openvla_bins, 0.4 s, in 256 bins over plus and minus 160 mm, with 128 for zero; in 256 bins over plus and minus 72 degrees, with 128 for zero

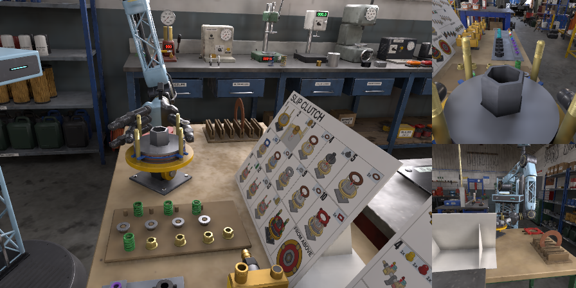R -159 -19 851, 13 56 -82, -99 2 -14, 140, tips 0 -84 176, 30 122 159, 0 79 179, -30 127 155. Base. Camera 1308, 4 -91 -41

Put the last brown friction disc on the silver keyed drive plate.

130 83 108 128 128 128 255 128 125 128 128 130 126 128 133 128 128 127 129 128 128 128
